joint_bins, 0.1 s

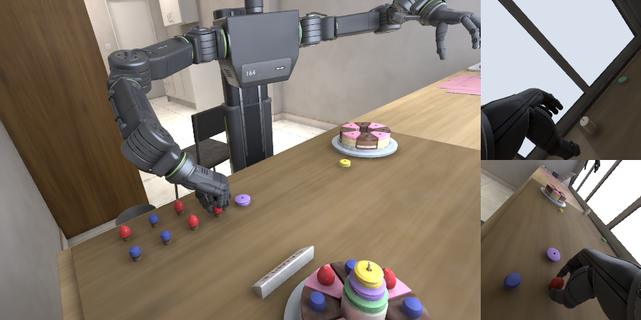R joints 81 55 -103 62 135 -64 -83, 545 -343 34, -7 2 -100, 26 97 0, 8, tips 13 25 104, 14 54 105, 6 37 55, -8 33 50, -18 33 45. L joints 95 80 -84 122 51 -59 55, 543 330 271, 37 2 -93, -93 -5 -37, 60, tips 13 -3 105, 17 -76 105, 4 -75 105, -10 -76 102, -23 -77 91. Torso joints 684. Base. Camera 1001 -426 369, -85 28 -44, 36 93 -11

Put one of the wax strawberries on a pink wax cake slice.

131 130 128 132 126 127 132 0 128 128 128 128 128 128 128 128 127 128 128 127 128 128 128 128 128 128 128 128 128 128 189 128 128 128 128 128 128 128 128 128 128 128 128 128 128 128 128 128 128 128
